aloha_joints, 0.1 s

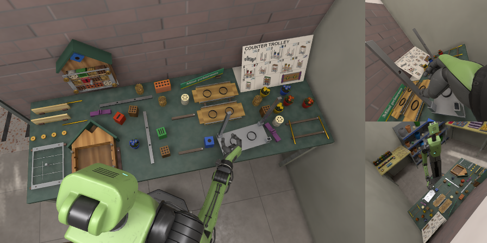R joints -6 12 86 -4 86, 552 -218 203, 75 56 -36, 62 -79 7, 35, tips 11 23 124, 21 73 126, 4 73 125, -10 36 60. Torso joints 880. Base. Camera 99 -164 1381, 35 15 -92, 38 -92 -1
[-0.106, 0.203, 1.501, -0.071, 1.497, 0.36, 0.011, 0.023, 0.124, 0.021, 0.073, 0.126, 0.004, 0.073, 0.125, -0.010, 0.036, 0.060, 0.880, 0.000, 0.000, 0.000]

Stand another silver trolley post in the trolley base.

[-0.122, 0.228, 1.630, -0.289, 1.389, 0.36, 0.011, 0.022, 0.124, 0.021, 0.073, 0.126, 0.005, 0.073, 0.125, -0.010, 0.036, 0.060, 0.880, 0.000, 0.000, 0.000]
